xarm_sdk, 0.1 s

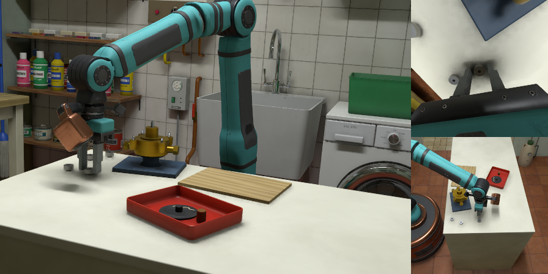R 672 -82 20, 0 0 -100, -5 100 0, 35. Camera 1495 763 351, -83 -52 -21, -54 84 6
arm.set_servo_cartesian([672.3, -82.4, 20.4, -179.9, -0.2, -177.4])
arm.set_gripper_position(269)

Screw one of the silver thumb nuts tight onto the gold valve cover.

arm.set_servo_cartesian([672.1, -82.7, 21.1, -179.9, 0.3, -177.4])
arm.set_gripper_position(0)
